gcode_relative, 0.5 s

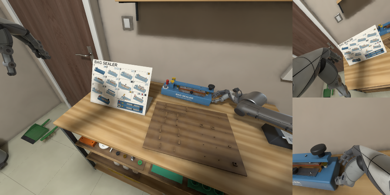R 773 -431 43, 32 63 -71, 89 -46 -1, 47, tips 13 19 134, 26 82 136, 7 83 135, -11 44 71. L 473 397 415, 0 0 -100, -100 0 0, 104, tips 9 10 133, 25 -112 135, 6 -113 135, -11 -113 131. Base. Camera 138 2 567, 76 5 -65, 6 -100 0

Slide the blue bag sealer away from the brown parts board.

T1 G91 G1 X6.1 Y17.4 Z-0.1 A0.3 B-0.2 C1.1 S46.7
T2 G91 G1 X-0.6 Y-0.8 Z0.4
M100 (base) 0.0 0.0 -0.1
